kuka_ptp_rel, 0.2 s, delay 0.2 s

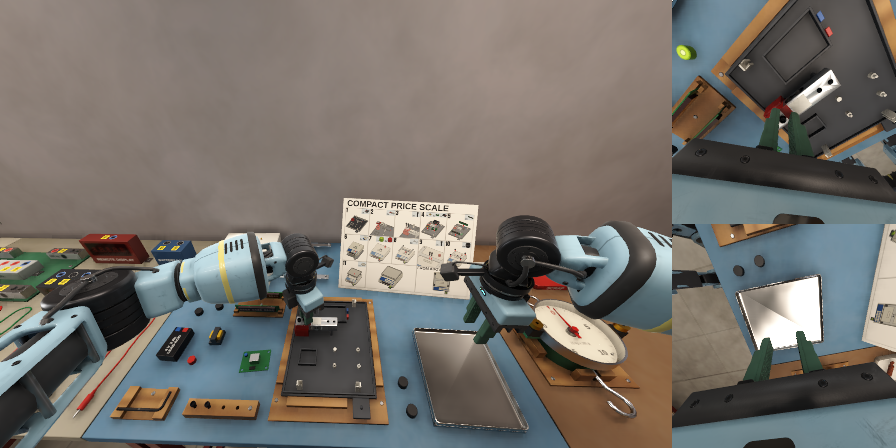R joints 94 59 -84 120 -92 92 150, 388 -265 185, 0 1 -100, 100 1 0, 33. L joints 84 23 -85 89 75 -87 12, 475 91 80, 0 0 -100, -80 -60 0, 14. Torso joints 506. Base. Camera 117 3 601, 84 3 -55, 3 -100 0

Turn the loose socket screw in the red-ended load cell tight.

R: GRIP(32.8)
L: PTP_REL {A1 0.20, A2 0.01, A3 -0.26, A4 -0.01, A5 0.19, A6 0.16, A7 -4.75}
L: GRIP(6.9)
